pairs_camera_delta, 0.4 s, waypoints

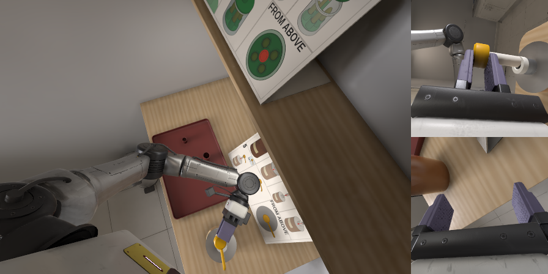R 269 507 639, -27 -30 91, 89 28 36, 94. L 57 303 570, -46 85 -24, -2 25 97, 21. Base. Head 33 69. Camera 893, 0 -36 -93

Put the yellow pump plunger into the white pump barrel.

R: position x=+0 y=+0 z=+0 | L: position x=+12 y=+33 z=+3 rotation rx=-6.6 ry=+3.7 rz=+7.2 grip=-21 | base forward=+0 left=+0 turn_left=+0.0
